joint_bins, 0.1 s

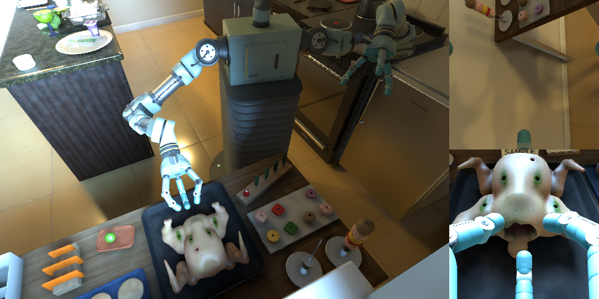R joints 29 58 -19 116 -152 63 -53, 601 -347 93, 87 20 -45, -1 -90 -44, 45, tips 0 -31 147, 26 15 146, -27 15 147. L joints 29 81 20 144 -106 91 -115, 359 280 265, 68 -44 -58, -71 -61 -36, 142, tips 0 82 147, 71 -41 147, -71 -41 147. Torso joints 288. Base. Camera 1000 -272 739, -67 7 -74, 15 99 -4

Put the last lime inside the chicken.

139 134 121 119 137 138 110 82 128 128 128 128 128 128 128 128 128 128 128 128 128 128 128 128 255 128 128 128 128 128 128 128 128 128 128 128 128 128
